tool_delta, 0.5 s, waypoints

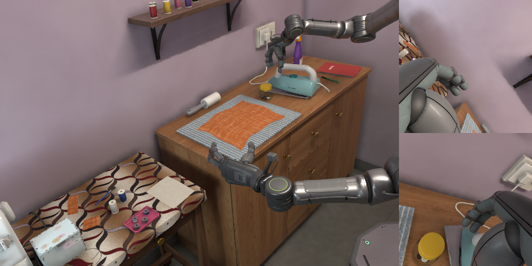R 300 652 1619, -5 100 -2, -32 0 95, 81, tips 18 6 148, 28 105 149, 8 104 149, -12 48 78, -26 47 70. L 37 638 933, 2 0 100, 100 0 -2, 100, tips 17 4 148, 28 -115 149, 8 -114 149, -12 -48 79, -25 -47 71. Camera 831, -6 52 85, 99 11 0

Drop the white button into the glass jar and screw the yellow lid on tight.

R495495490501499500499t500500500i500501500m500500500r500499501l500500500 L500499500501500499501t500500500i500500500m500500500r500500500l500500500
